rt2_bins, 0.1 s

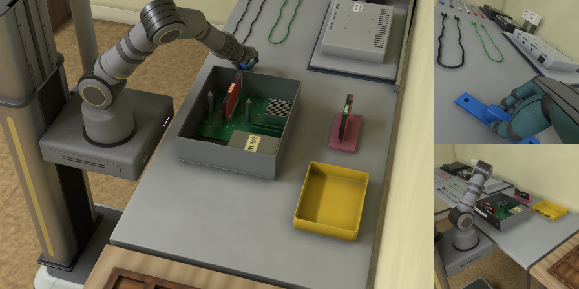R 326 394 16, -23 29 -93, 70 71 5, 12, tips 14 24 105, 18 48 106, 4 48 101. Base. Camera 747 -1154 1201, -23 69 -69, 95 30 -1

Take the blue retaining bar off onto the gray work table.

0 128 128 138 128 128 128 195 128 126 128 128 130 128 128 130 129 128 128 128
